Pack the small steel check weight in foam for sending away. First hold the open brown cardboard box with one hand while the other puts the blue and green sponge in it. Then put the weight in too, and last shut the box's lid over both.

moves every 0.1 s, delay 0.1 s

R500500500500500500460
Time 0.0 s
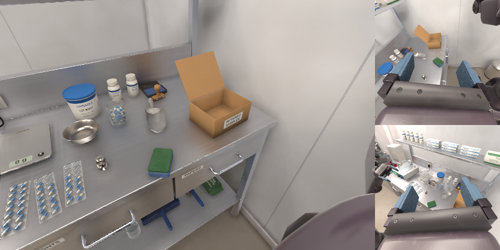C541 R539479328410511542539476589094e614553328 L433532287570518569561536429094e378597213

R501507505499501499460 L505494502497499501500
R503517514498502499460 L514485504492498502500
R505528523496504498500 L524478507487497503500
R507536529495505497460 L531476510483495504500
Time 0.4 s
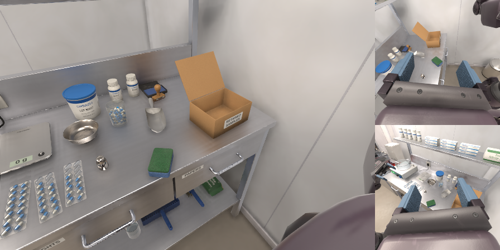C540 R540484332411513544540478589073e613556328 L437528288569524569562531428094e376592218

R507540532494506496500 L535478511482493505500
R508541533494506497500 L537482511483491505500
R508541533494506497500 L537489513484490504500
R508541533494506496500 L538496515485488504500
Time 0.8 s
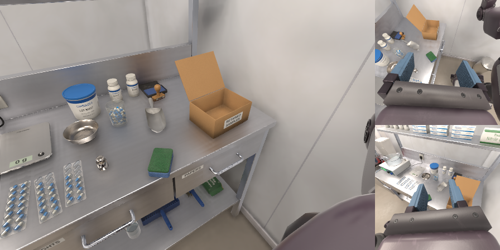C541 R543500345415521549546483587041e612570323 L452520292559545567568517428094e370566238

R507541532494506496500 L538505516487486504500e522460547
R507541532494506496500 L538512517489485503500
R507541532494506497500 L537520519490484503500
R507541532494506497500 L535527521491483503500
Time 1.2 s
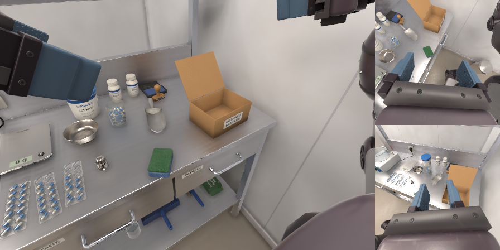C541 R545517359421530554553488584040e611582316 L468523300543560567580509441094e378549258

R508541532494506496500 L533535522493483502500
R508540532495506496500 L530540522494484501500
R507540532495506497500e496515490 L526543521496485501500
R507540532494506497500e495513492 L522546522497485501500
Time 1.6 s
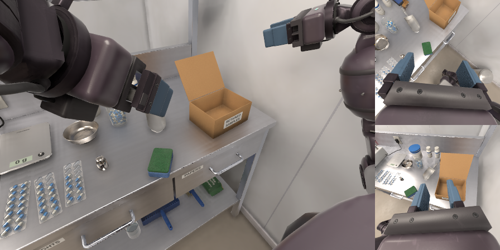C541 R548534372428538558559491580040e611590310 L481538309525568569592506461094e392545271

R508541532494506496500e496511493 L518548523498487500500
R508541532494506496500 L515549522499488499500
R507541531494507496500 L511550522500490499500
R507540532495507497500 L508551524501492499500
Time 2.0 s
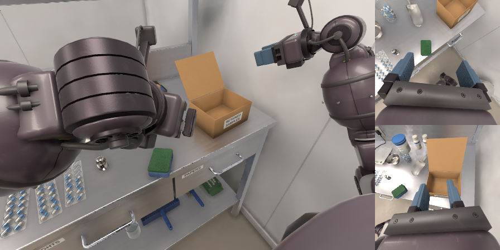C541 R551551386435546560565495575040e609594307 L489558318511570570598506479094e402554277

R508540532495506497500 L503551524501494498500
R508540532494506497500 L500550524502496497500
R507540531494506496500e491504505 L494549526502498497500
R507541531494506496500 L489549527502501497500
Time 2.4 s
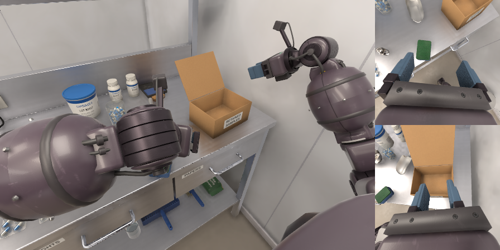C541 R555568399442554561572498570040e608596307 L490579329507568573599504487094e405566275

R507540531495506496500 L484546527502504497500
R507538530495506497500 L479543527502508498500
R506533526495505497500 L477535524501510498500
R505527521496504498500 L477526520501510498500
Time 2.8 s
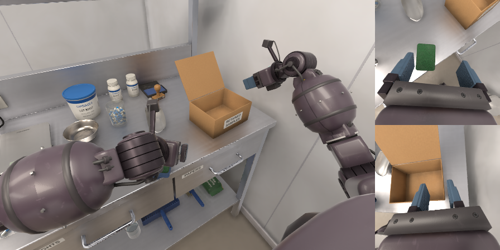C541 R557584412450562561577500564040e604597310 L483598340514566574598501480094e401575268

R503516513498503499500 L484514513501507499500
R501507505
hold
R500499500 L500500500
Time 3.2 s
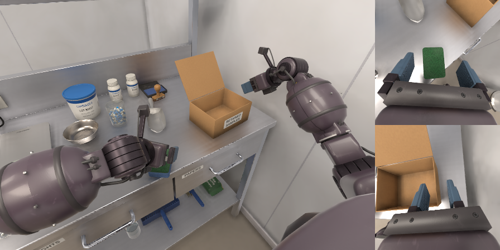C541 R558590417453564561579500561040e601597312 L478603344520565573596500473094e396576263

hold
R498506502e495504500 L499508501
R495515504e492508500 L498518503e501506498
R492524505500500499500e490510499 L498527506e504510498
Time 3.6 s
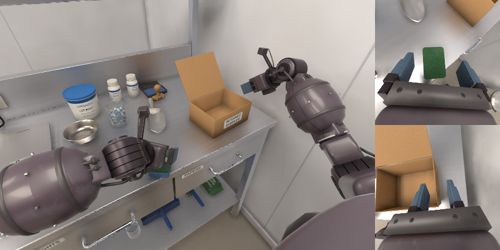C540 R558592418453564561579500561040e601597313 L477605345520565573596500473094e396576263

R491527506500501499460 L501528510500500499460
R491525506 L503526510500500499460
R492523505 L503524509500500500460
R495516503 L502517507
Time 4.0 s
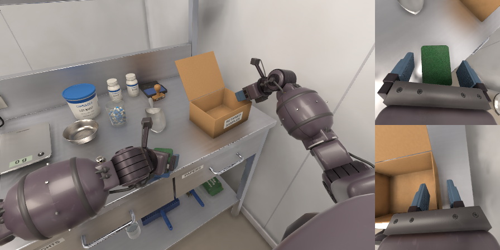C541 R554602420454564561580500560040e597601312 L478616348521565573596499473094e399581262

R498508501
L500501500500500500469
hold
hold
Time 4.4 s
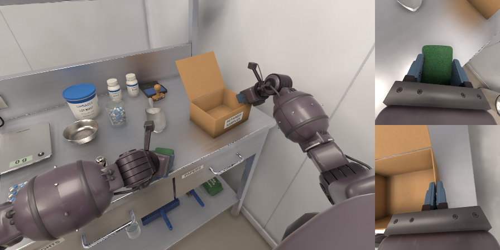C540 R553605421454564561580500560003e595602312 L478619349521565573596500473056e401583262

hold
L500500500
hold
hold
R493494496500499500500 L500487501499500500497
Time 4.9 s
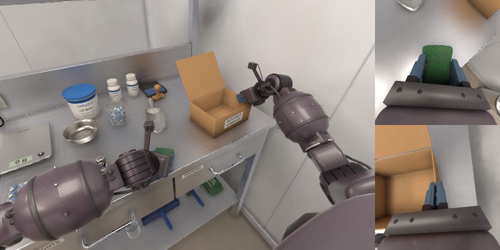C541 R554605421454564561580500560003e595602312 L478619349521565573596500473050e401583262

R485488490500498500500 L500473501499501500497e494481508
R475486483500497500500 L501459504499505501500e492468513
R469491478500496500500 L503454506498509501500e492461516
R465497476500496500500 L504451509497511501500e493456518
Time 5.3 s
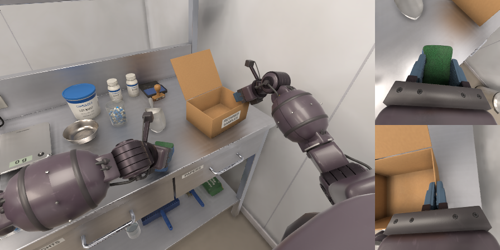C541 R548602417453564560578499562003e595603311 L478610350523566571595500470050e399576265

R464499475499496501500 L505451511496511501500
R463499474499495501500e489511494 L508453516496513502500
R463499474500495501500 L511459523496514503500
R463500475500495500500 L515475534495515503500
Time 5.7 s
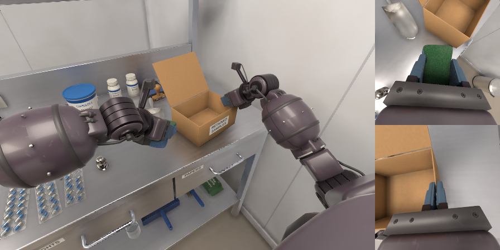C541 R533601406449565557574500567003e592607308 L481590355532570563589500455050e397558273

R464501475500495500500 L517491541495514502500
R467504478500496501500 L519510539497513502500
R472507480500497501500 L518524531498511502500
R479510485500497501500e489509493 L514529520498507502500
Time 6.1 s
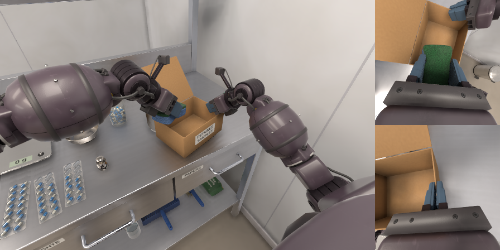C541 R518602396446565554570499571003e588610306 L487584370542575552578499438050e410549282

R485510490 L509526511499504501500
R492507495 L505516504
hold
hold
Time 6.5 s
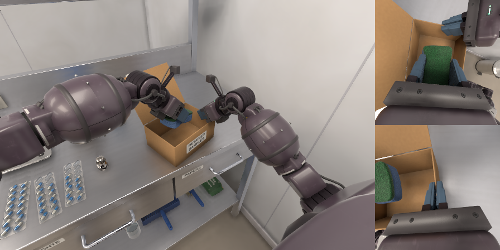C541 R512605391444564552568500573003e584613304 L492594376544576547573499432050e420554285

hold
hold
Le499492502
L500501500e499486503
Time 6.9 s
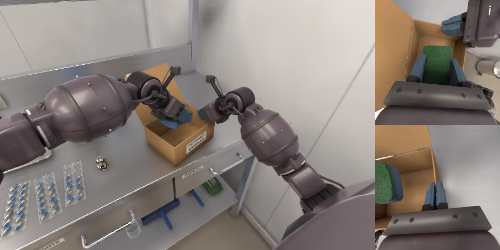C541 R512605391444564552568500573003e584613304 L492594376544576547573499432050e420554285

L500502501e500485503
L503511503e507497503
L505520506
L509529508
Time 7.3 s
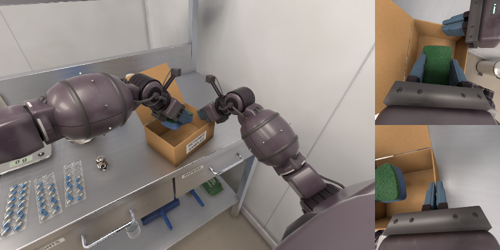C541 R512605391444564552568500573003e584613304 L492597377544576547573500432050e421550286

L509531510
L510532510
L509531510
L508528509
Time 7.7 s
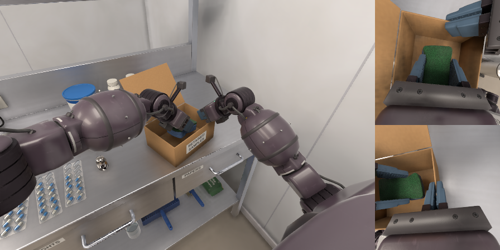C541 R512605391444564552568500573003e584613304 L496610381544576547573499432050e430557286

L506522507500500500526
L503514504
L501507502
hold
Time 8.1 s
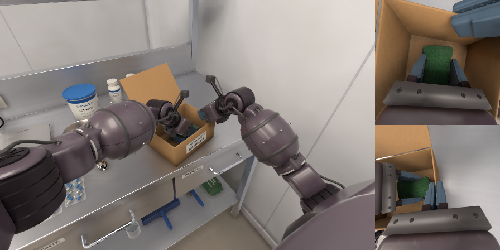C541 R512606391444564552568500573003e584613304 L498618383544576547573499432050e439563286

hold
hold
L500500500
hold
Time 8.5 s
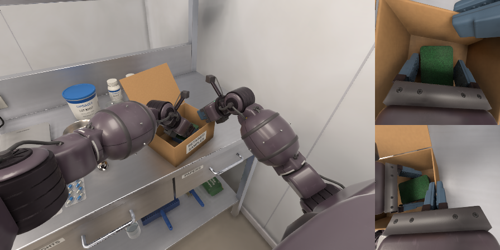C541 R512605391444564552568500573003e584613304 L498619383544576547573499432076e440563286

hold
L496486495
L491472491
L486460488
L486457485
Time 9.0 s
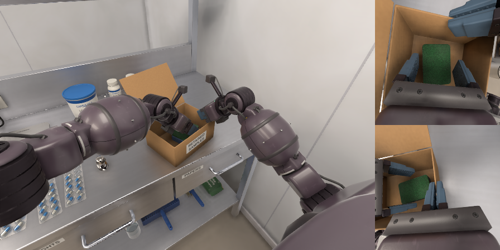C541 R512605391444564552568500573003e584613304 L496611381544576547574500432076e434560286

L485454484
L481456483500500500484
L471465480501498499500
L462476476501495498500
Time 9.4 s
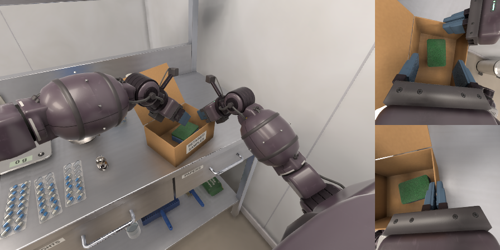C541 R512605391444564552568500573003e584613304 L489593375544576548574500432074e418549285

L454489473502494498500
L451496472503493497500
L449500472503493497500
L449500473503493497500
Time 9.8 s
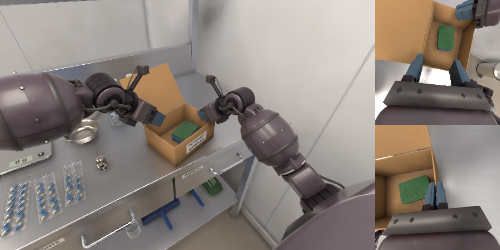C541 R512606391444564552568500573003e584613304 L470588363542573555580500440060e397544275

L449500473502493498500
L450501472503493498500
L451504473503492498500e464504459
L453511474503492497500e469507459
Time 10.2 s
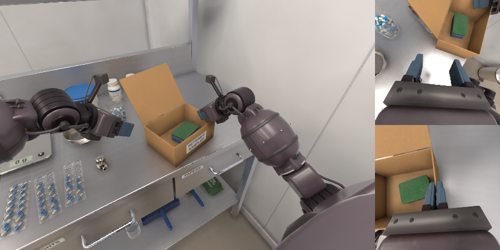C541 R512605391444564552568500573003e584613304 L449588352538569562586500448060e378546259

L459523479503493498500
L466533482503493498500
L476534487503494498500
R500500500 L484526491503495499500
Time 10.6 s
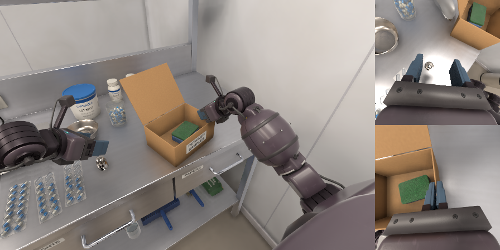C541 R512605391444564552568500573003e584613304 L433598343533565569591499458060e368552244

L492514496
L498505499
hold
hold
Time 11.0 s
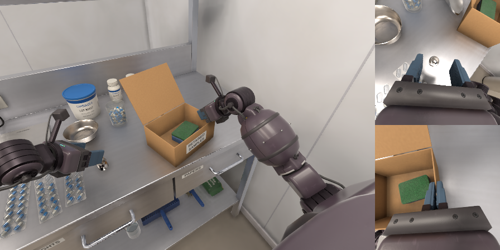C541 R512605391444564552568500573003e584613304 L430604341531563571592500461060e367559238

L499503501499506500500
L498505502499511500500
L496506503500514500500
L496506502500514500500e500481508
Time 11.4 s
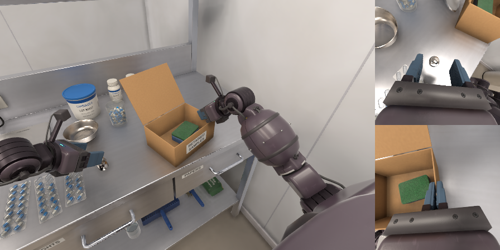C541 R512605391444564552568500573003e584613304 L429605342538564567587500451060e367555240

L498509504500512500500e503495507
L503520507500509500500
L507528510500505500460
L508529510500502500460
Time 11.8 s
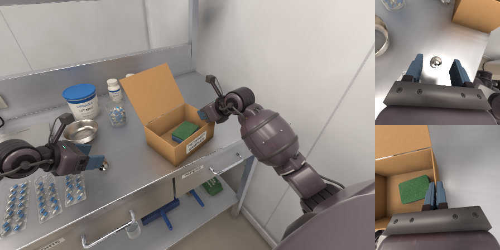C541 R512605391444564552568500573003e584613304 L429611344547564561579500439060e368552243

L507522508500501500460
L504512503500500500500
L501503501
L500500500500500500460
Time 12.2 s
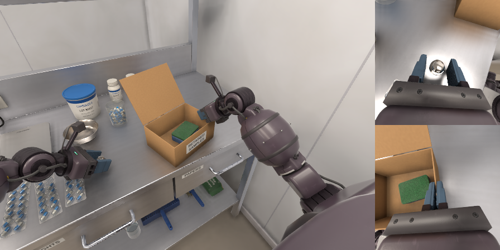C541 R512605391444564552568500573003e584613304 L432619347548564560578500438039e372559247

L500500500500500500469
hold
hold
L500487500
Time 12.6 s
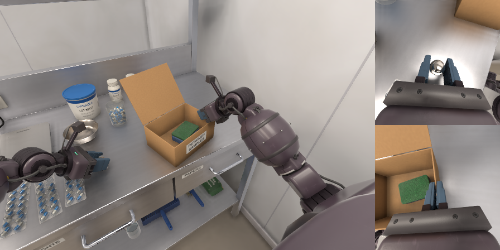C541 R512605391444564552568500573003e584613304 L431619347548564561578500438031e372559247

L501472501
L505456504
L510452504500501500500e497470506
L518451508500502500500e501470512
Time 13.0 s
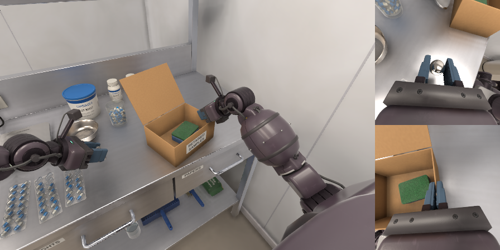C541 R512605391444564552568500573003e584613304 L433606348548563560578500438031e371554247

L524456511e507474516
L534468515500501500500e515483524
L542478519500502500500e522489529
L547491520500502500500e528497533
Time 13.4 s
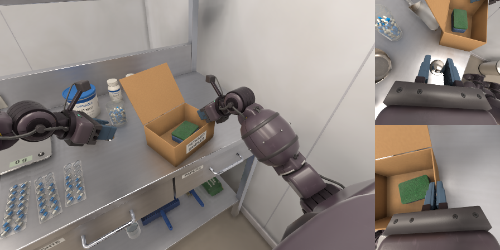C540 R512605391444564552568500573003e584613304 L445590353549564559577500436031e374543254

L547496523e531500533
L548499521500501500500e534502533
L549499521500502500500e536503531
L548499522e538502529
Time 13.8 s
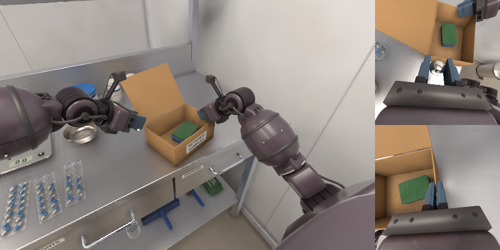C541 R512605391444564552568500573003e584613304 L465589362551564558575499434031e386542267

L548500522501501500500e540503528
L546502522501501500500e542505525
L543506522500502500500e542508522
L532510518e536510516
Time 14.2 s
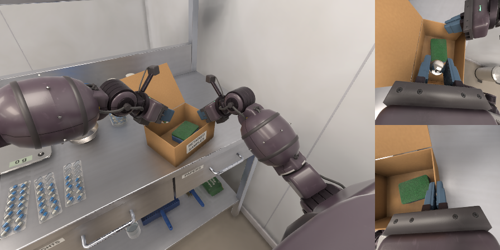C541 R512605391444564552568500573003e584613304 L484589371552564557574500433031e403544279

L520513514
L508508508
hold
hold
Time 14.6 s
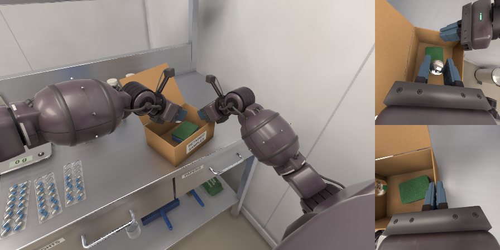C541 R512605391444564552568500573003e584613304 L492593376553564556573500432031e415548284

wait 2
L500500500
L502505503
L507515507
L511524511
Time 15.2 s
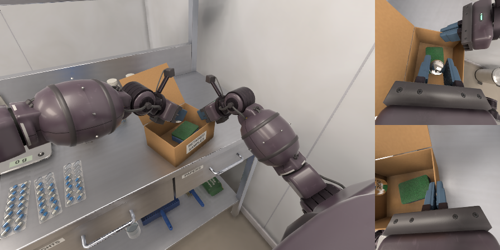C541 R512605391444564552568500573003e585613304 L492594377553564556573500432031e415548284

L513528513
L511526512
L508523508
L504517505501500500529
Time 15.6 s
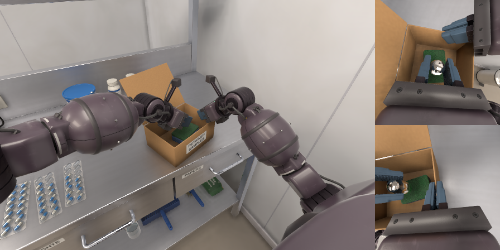C541 R512605391444564552568500573003e584613304 L497605382553564556573499432031e425557285

L501510502
L500503500
hold
hold
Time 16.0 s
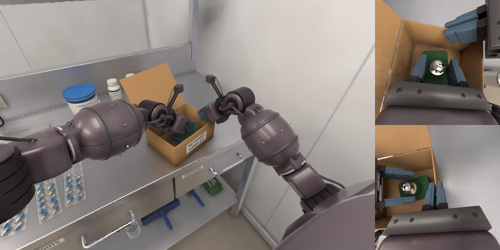C541 R512605391444564552568500573003e584613304 L498610383553563557573500432053e429560285

hold
hold
hold
L495487495
L489473490
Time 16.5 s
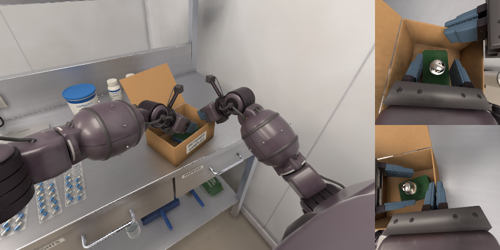C541 R512605391444564552568500573003e584613304 L498610383553563556573500432060e429560285

L481461489
L477458490500500500460
L470456497500500500460
L464459502500500499460
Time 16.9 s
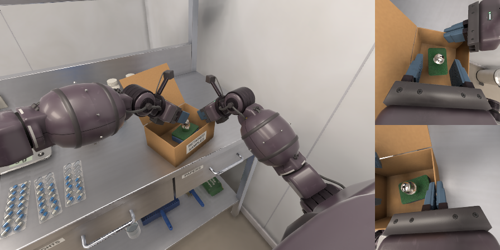C541 R512605391444564552568500573003e584613304 L490594379552563557573500432060e416550284

L460461506500500499460
L458462507500500499460
L458461508
L458462509
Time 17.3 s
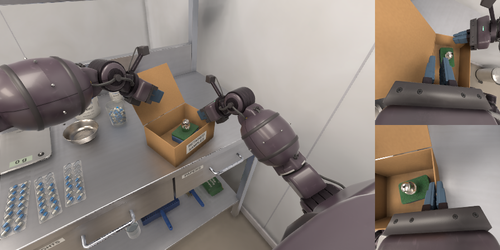C541 R512605391444564552568500573003e584613304 L473577381553563557574500432007e405543280

L458462509
L458464510
L457471516501500500500
L458483523
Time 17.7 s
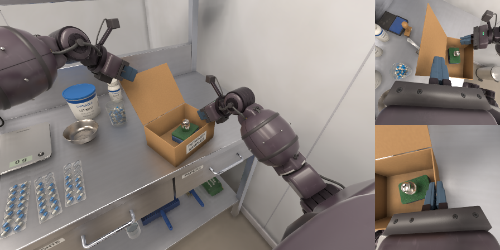C541 R512605391444564552568500573003e585613304 L455562385553562557573499432000e400538278

L467499527
L479512527
L488520525501500499500
L501528517
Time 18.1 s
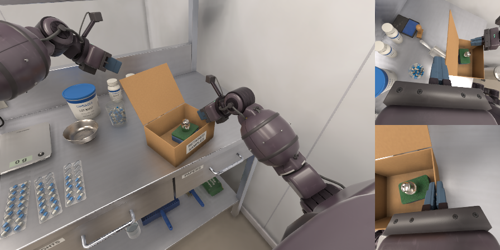C541 R512605391444564552568500573003e584613304 L442563395554562557573500432000e407538282

L514532507
L524519493
L526502481
L527490474
